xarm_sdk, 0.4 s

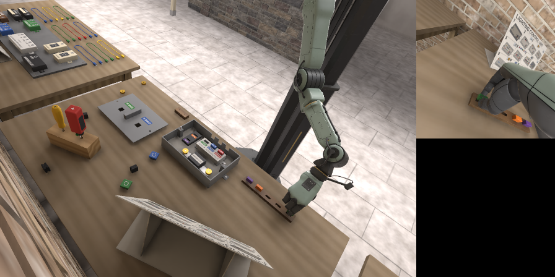R 109 646 46, 6 5 -100, 78 62 8, 0, tips 19 41 149, 23 68 150, 8 53 78, -13 50 70. Base. Camera 581 1076 835, -14 -69 -71, -99 2 17
arm.set_servo_cartesian([108.7, 646.4, 46.3, 175.5, 0.1, 128.6])
arm.set_gripper_position(3)
arm.move_thumb(19.5, 40.9, 148.8)
arm.move_index(22.7, 68.2, 150.0)
arm.move_middle(8.2, 52.6, 78.1)
arm.move_ring(-13.5, 49.6, 70.2)
base.move(0.0, 0.0, 0.0)

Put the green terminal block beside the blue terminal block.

arm.set_servo_cartesian([135.8, 620.4, 110.9, 175.5, 0.2, 128.7])
arm.set_gripper_position(0)
arm.move_thumb(21.3, 56.4, 144.2)
arm.move_index(24.4, 54.8, 145.2)
arm.move_middle(8.2, 53.0, 76.5)
arm.move_ring(-13.5, 51.4, 67.5)
base.move(-0.2, 0.0, 0.0)
